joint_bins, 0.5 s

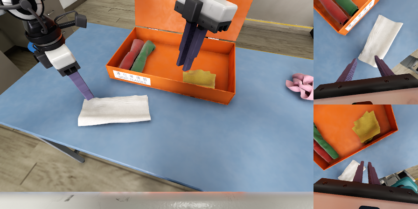R joints 124 20 -122 82 -45 76 101, 483 -80 180, -10 15 -98, -81 -58 -1, 16. L joints 120 47 -125 103 -72 72 -4, 464 242 93, 2 -5 -100, -78 -62 1, 70. Torso joints 302. Base. Head 0 55. Camera 142 0 460, 57 0 -82, 0 -100 0

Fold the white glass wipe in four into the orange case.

136 142 129 135 117 147 67 37 128 108 125 132 130 125 213 176 128 128 128 128 128 128
